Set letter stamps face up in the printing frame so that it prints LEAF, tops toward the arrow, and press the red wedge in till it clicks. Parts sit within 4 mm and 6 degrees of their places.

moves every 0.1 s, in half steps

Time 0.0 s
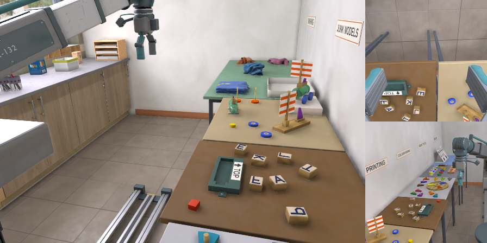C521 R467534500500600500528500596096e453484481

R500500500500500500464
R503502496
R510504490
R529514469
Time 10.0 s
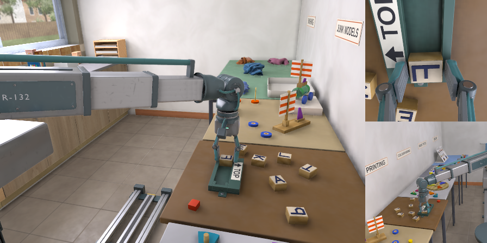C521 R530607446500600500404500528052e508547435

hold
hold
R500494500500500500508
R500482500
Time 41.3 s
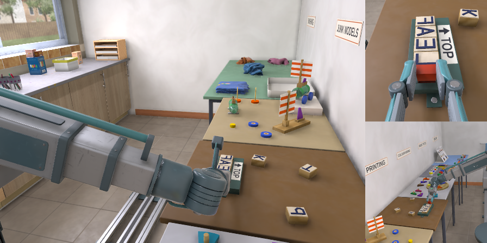C521 R520602412526541588596500471025e482570363

hold
hold
R500502500
R500506502
R502510502
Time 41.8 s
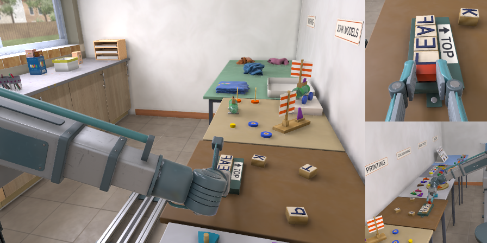C521 R520603412526541588596500472025e482570363

R502514502
R500514500
R500516500
R500516500
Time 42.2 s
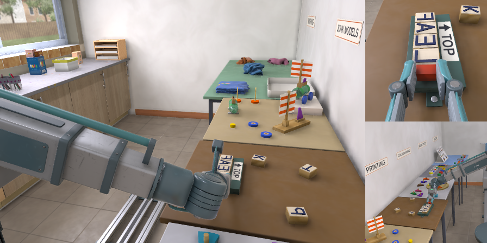C521 R520605412526541588596500472025e482572363

R500516500
R500516500
R500516500
R500518500
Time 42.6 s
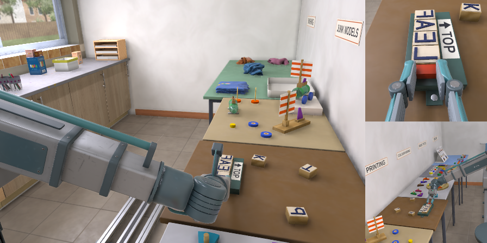C521 R520607412526540588596500471025e482574363

R500522500
R500528500
R500532500
R502536500
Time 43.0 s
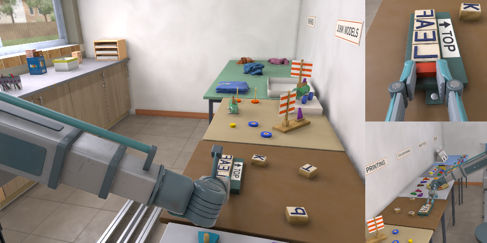C521 R520607412527538589596500471025e482576363

R502538500
R502502500500500500500
hold
hold
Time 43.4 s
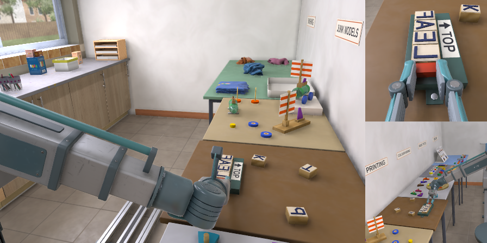C521 R520607412527537589596500471025e482576363

hold
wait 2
R502502500500500500512
hold
hold
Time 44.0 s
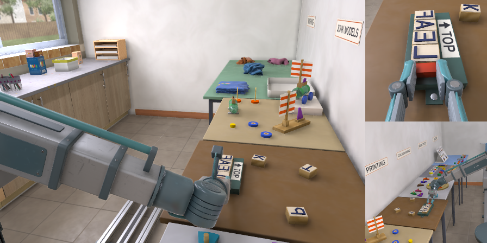C521 R520607412527537589596500471026e482576363

hold
hold
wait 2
R500496502
R500488502
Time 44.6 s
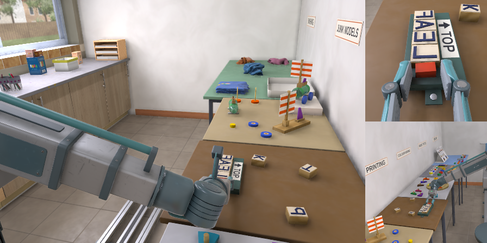C521 R520607412527537589596500471037e482576363

R501478504
R502474509
R502478509
hold
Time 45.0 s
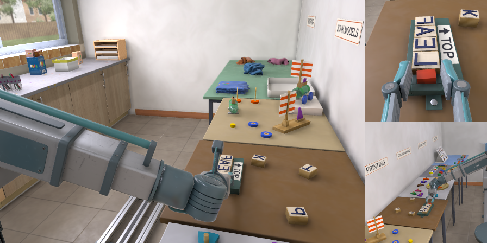C521 R520604413526537589596500471037e482573364

hold
R500498500500500500463
hold
R500500500
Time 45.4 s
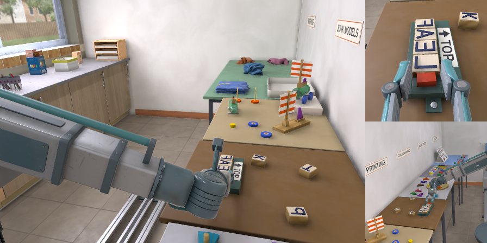C521 R520603413527538589596500471037e482572364

hold
hold
hold
hold
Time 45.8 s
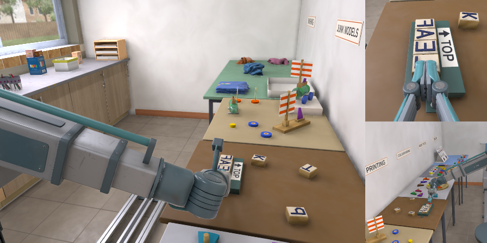C521 R520603413527538589596500471000e482572364

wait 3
R500502500
R500506500498500502500
R500510500
R500514500496500501500
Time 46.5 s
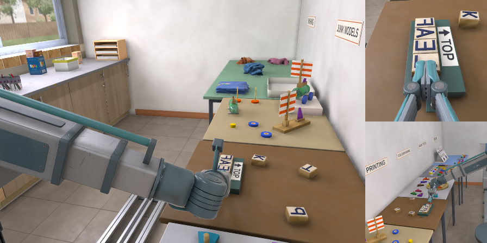C521 R520604413526538589596500471000e482572364

R500516500496500501500
R498518500
R500524500496500501500
R500528500
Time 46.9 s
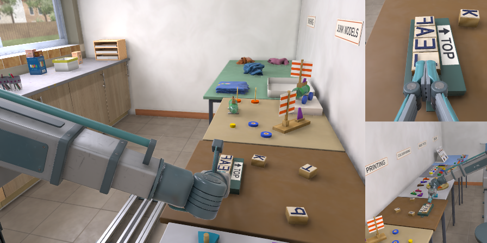C521 R520604413527538588596500471000e482573364

R500532502493500503500
R500538502
R500542502
R502502500500500500500
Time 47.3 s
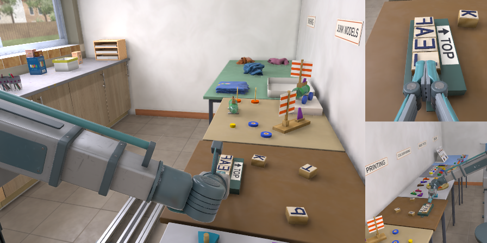C521 R520605413528537589595500470000e482574364

hold
hold
hold
hold
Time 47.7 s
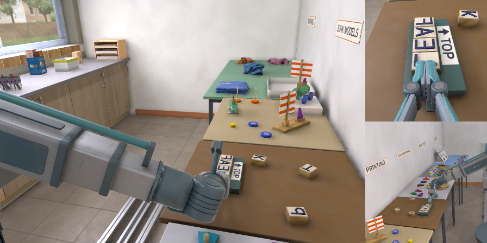C521 R520605413528537589595500470000e481574364

hold
R502490500500500500540
R500474500500500500540
R499448494500500500540
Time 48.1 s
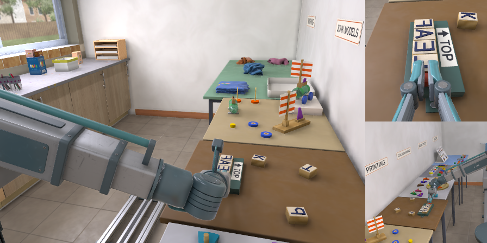C521 R520603413528537589596500470010e482573364

R495426485500500500540
R490410469500500500540
R488406459500500500540
R488422461
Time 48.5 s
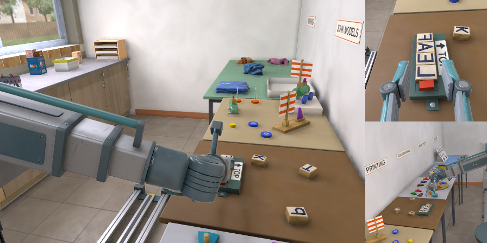C521 R519589408527537589596500470040e480562361

R490444469
R495468483
hold
hold
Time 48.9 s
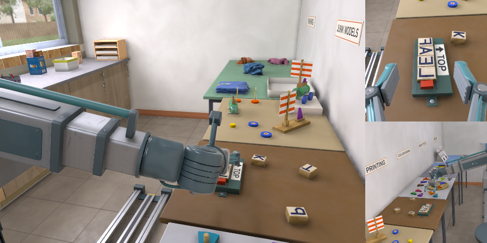C521 R518583405528537589596500470069e478556358

R500500500
hold
hold
hold
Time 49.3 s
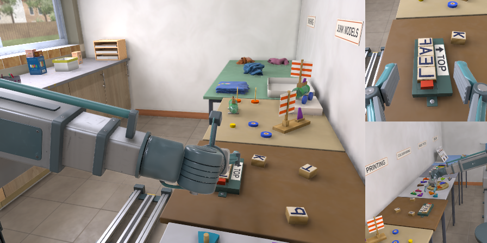C521 R518583405528537589596500470069e478556358

hold
hold
hold
hold
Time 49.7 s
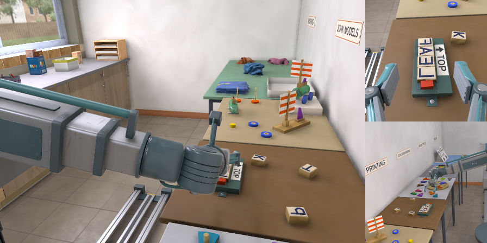C521 R518583405528537589596500470069e478556358

done
